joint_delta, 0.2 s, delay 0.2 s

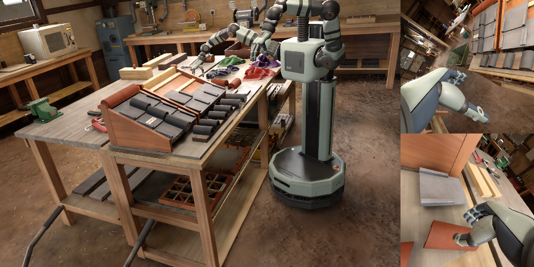R joints 140 43 -67 67 -59 -24 1, 389 -643 887, -3 22 -98, 92 -37 -11, 39, tips 13 14 104, 17 67 106, 4 65 105, -10 66 102. L joints 158 15 53 82 67 -33 -26, 519 118 1147, 0 0 -100, -100 0 0, 81, tips 13 10 103, 18 -89 104, 3 -89 105, -11 -90 102. Torso joints 609. Base. Camera 1565 1206 1516, -46 -77 -44, -81 57 -14

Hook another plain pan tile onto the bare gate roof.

R479351508639664551698487t500505500i500491499m500492500r500492500 L500499500500500500500500 B500500500
